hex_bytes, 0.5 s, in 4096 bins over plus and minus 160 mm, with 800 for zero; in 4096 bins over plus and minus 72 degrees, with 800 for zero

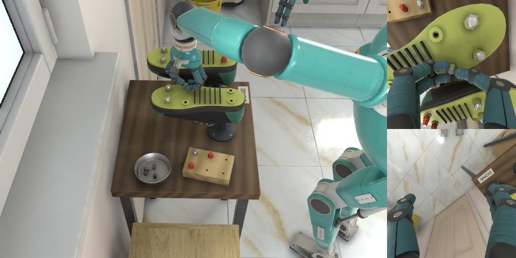R 313 711 1064, 0 100 0, -65 0 -76, 126, tips 0 -75 146, 12 74 147, -12 74 147. L -17 807 825, 0 100 0, -90 0 44, 5, tips 0 13 129, 12 -10 131, -12 -8 131. Base. Camera 971, 0 77 64, 100 -1 0

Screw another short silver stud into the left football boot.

8008008008008008000008008008008008008008008008007F58007FE800805E9DFFF8007D67DE8008197EB8008267E9800800800
